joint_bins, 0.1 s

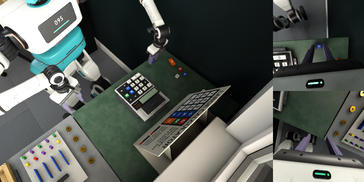R joints 94 61 -100 135 -93 84 -106, 320 -220 87, 0 0 -100, 0 -100 0, 70. L joints 90 42 -108 78 -81 83 -158, 488 292 19, -19 4 -98, 21 98 0, 38. Torso joints 293. Base. Camera 830 -403 905, -30 43 -85, 85 52 -3

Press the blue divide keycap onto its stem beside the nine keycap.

128 128 128 128 128 128 128 139 128 128 128 128 128 128 128 4 128 128 128 128
